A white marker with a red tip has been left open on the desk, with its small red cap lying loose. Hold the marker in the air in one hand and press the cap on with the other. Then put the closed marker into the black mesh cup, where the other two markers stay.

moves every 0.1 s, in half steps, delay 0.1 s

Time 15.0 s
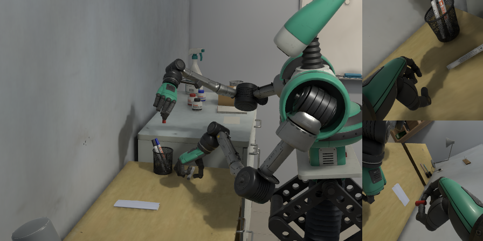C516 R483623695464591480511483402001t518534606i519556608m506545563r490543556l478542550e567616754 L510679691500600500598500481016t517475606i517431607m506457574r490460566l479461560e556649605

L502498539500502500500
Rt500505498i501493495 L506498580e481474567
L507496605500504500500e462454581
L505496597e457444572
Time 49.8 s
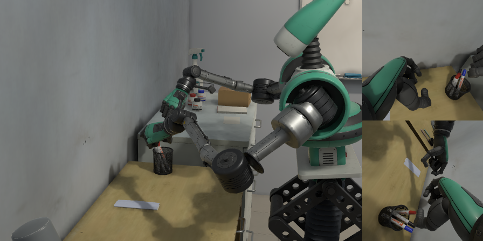C516 R490635722468594508469497405018t517524606i517570608m506544574r490540566l479539559e586613768 L481643687506575566599503487019t516477607i517430607m506457574r490460566l478461560e536626575

done
